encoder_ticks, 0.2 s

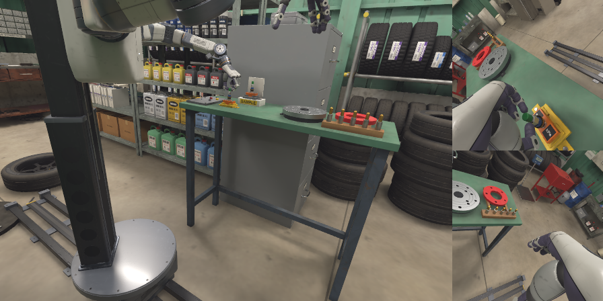R joints 92 56 -57 105 72 -97 42, 555 -285 1215, 0 0 -100, 100 0 0, 96, tips 15 -12 123, 21 106 124, 4 106 125, -13 107 122, -28 104 102. L joints 103 68 -117 95 121 -46 -47, 540 328 961, 0 0 -100, -53 85 0, 9, tips 18 -30 106, 18 -64 108, 6 -43 74, -10 -40 65, -22 -39 59. Torso joints 714. Base. Camera 230 -903 1129, 22 90 -38, 97 -22 5
3090,2688,1403,3241,2872,942,2524,96,15,-12,123,21,106,124,4,106,125,-13,107,122,-28,104,102,3225,2827,712,3128,3423,1522,1513,9,18,-30,106,18,-64,108,6,-43,74,-10,-40,65,-22,-39,59,714,0,0,2048

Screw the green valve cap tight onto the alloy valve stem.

3090,2688,1403,3241,2872,942,2524,96,15,-12,123,21,106,124,4,106,125,-13,107,122,-28,104,102,3291,2857,640,3229,3180,1624,1922,9,18,-30,106,17,-64,108,6,-44,74,-10,-41,66,-21,-39,60,714,0,0,2048
